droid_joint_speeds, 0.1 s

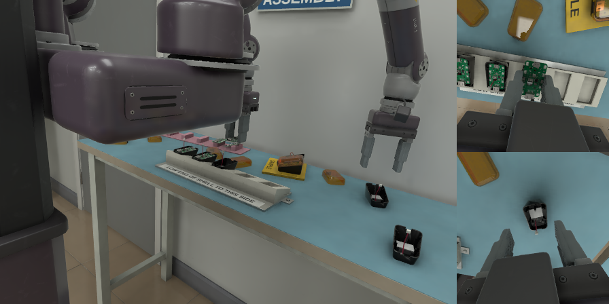R joints 18 54 19 68 1 40 -47, 522 -342 97, -1 1 -100, 47 -88 -2, 64. L joints -30 32 36 89 0 23 31, 396 -3 109, 1 0 -100, 1 -100 0, 31. Torso joints 780. Base. Camera -234 -454 302, 76 57 -30, 62 -78 8

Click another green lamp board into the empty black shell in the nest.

[0.01, 0.01, -0.01, -0.02, 0.00, 0.02, -0.01, 0.32, -0.01, 0.00, 0.00, 0.01, 0.00, -0.01, 0.00, 0.74, 0.000, 0.000, 0.000, 0.00]
